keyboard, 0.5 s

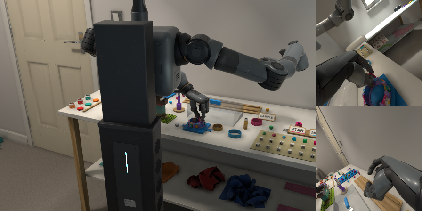R 452 490 1615, -85 52 10, 2 -15 99, 10, tips 17 28 108, 26 65 109, 6 44 75, -13 40 66. L 180 656 1445, 18 96 -20, -78 27 57, 0, tips 17 -35 123, 24 -54 125, 6 -45 63, -14 -43 56. Base. Camera 725, -1 38 93, 100 3 0

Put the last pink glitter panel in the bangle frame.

L> f6
